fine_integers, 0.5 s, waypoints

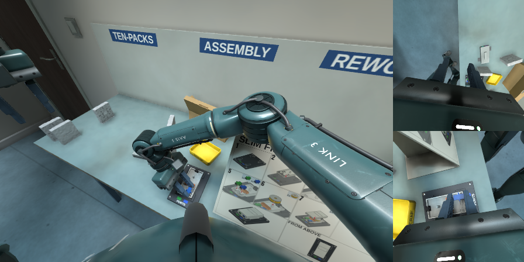R 334 29 53, -25 -52 -82, -90 43 0, 25. L 391 382 325, 1 -1 -100, 77 -64 1, 45. Base. Head 0 43. Camera 112 0 524, 73 0 -68, 0 -100 0
33392,2946,5279,13855,-21848,4423,2512,39143,38192,32548,28386,13278,32,4478,0,0,0,-13,7498

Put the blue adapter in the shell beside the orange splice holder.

33585,2946,4080,13956,-21792,4455,1922,39142,38193,32550,28386,13277,32,4477,8,11,2,-12,7494
